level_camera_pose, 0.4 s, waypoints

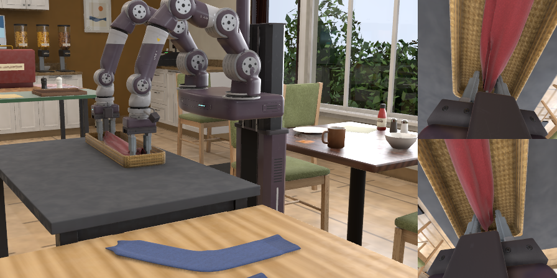R -389 345 1911, 1 100 1, -88 1 -47, 36. L -217 344 1578, -1 100 0, 88 1 47, 36. Base. Camera 372, 0 18 98, 100 0 0
R403586728501600501412501453036 L446586645499600500588501547036 B500500500

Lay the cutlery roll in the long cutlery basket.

R403585728500600500412500453036 L446585645500600499588501547036
